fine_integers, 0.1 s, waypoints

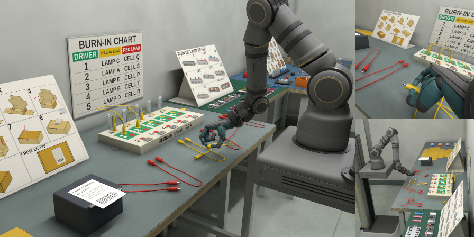R 391 13 51, 0 54 -84, 100 6 4, 2, tips 15 28 90, 16 47 92, 5 38 53. Base. Camera -75 938 499, 51 -80 -32, -84 -54 2
39124,1344,5089,-18357,-19792,-5749,203,1470,2772,9039,1578,4667,9208,544,3803,5256,0,0,0

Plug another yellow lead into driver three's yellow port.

39191,703,8921,-17979,-20597,-5093,39,1511,3554,8719,1674,4023,8847,545,3807,5250,-74,-8,-1
